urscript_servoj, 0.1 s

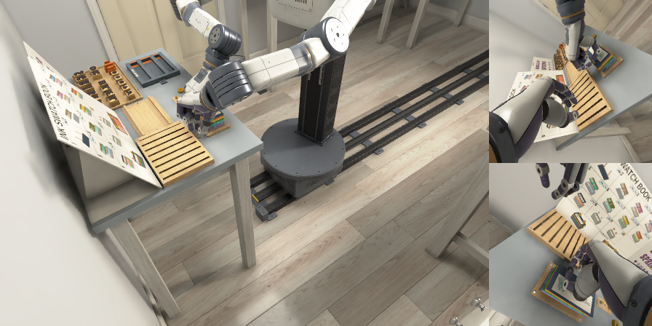R joints 79 7 -88 82 40 -85 85, 620 52 861, 3 -1 -100, 99 -15 3, 3, tips 18 34 106, 18 59 108, 7 44 67, -10 41 59, -21 41 54. L joints 79 15 -38 28 86 -91 -101, 731 169 938, 27 -17 -95, 23 97 -11, 13, tips 15 -33 125, 24 -60 125, 7 -61 126, -10 -40 66, -21 -39 60. Torso joints 624. Base. Camera 1077 716 1467, -46 -51 -72, -69 72 -6
servoj([1.3825, 0.1287, -1.5371, 1.4324, 0.7065, -1.4848, 1.4848]) # right
rq_move(247) # right
set_thumb([0.018, 0.034, 0.106]) # right
set_index([0.018, 0.059, 0.108]) # right
set_middle([0.007, 0.044, 0.067]) # right
set_ring([-0.010, 0.041, 0.059]) # right
set_little([-0.021, 0.041, 0.054]) # right
servoj([1.3719, 0.2624, -0.6619, 0.4832, 1.5047, -1.5813, -1.7713]) # left
rq_move(220) # left
set_thumb([0.015, -0.033, 0.125]) # left
set_index([0.024, -0.060, 0.125]) # left
set_middle([0.007, -0.061, 0.126]) # left
set_ring([-0.010, -0.040, 0.066]) # left
set_little([-0.021, -0.039, 0.060]) # left
set_torso([0.624])
set_base([0.000, 0.000, 0.0000])

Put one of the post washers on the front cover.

servoj([1.3766, 0.1282, -1.5399, 1.4300, 0.7006, -1.4801, 1.4863]) # right
rq_move(255) # right
set_thumb([0.017, 0.035, 0.105]) # right
set_index([0.018, 0.057, 0.106]) # right
set_little([-0.021, 0.041, 0.053]) # right
servoj([1.3723, 0.2619, -0.6617, 0.4810, 1.5049, -1.5809, -1.7731]) # left
rq_move(219) # left
set_thumb([0.015, -0.032, 0.125]) # left
set_base([0.000, 0.000, 0.0001])
